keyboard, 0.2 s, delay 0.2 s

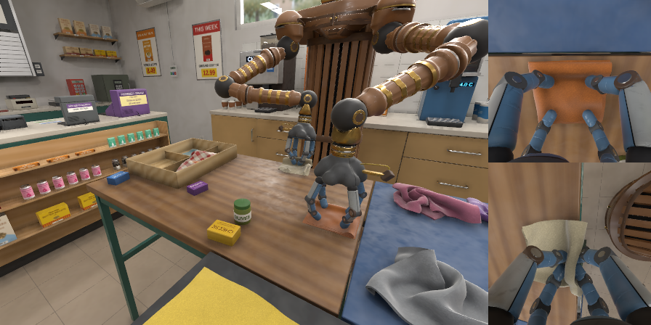R 246 367 964, -13 97 -20, 97 17 17, 15, tips 0 -18 178, 17 0 177, 0 17 177, -18 0 177. L 256 371 552, 0 100 0, 19 0 -98, 80, tips 0 50 179, 50 0 178, 0 -50 179, -50 0 179. Base. Camera 391, -1 36 93, 100 2 0

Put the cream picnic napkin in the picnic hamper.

R> d1 x15 thumb 0 1 -1
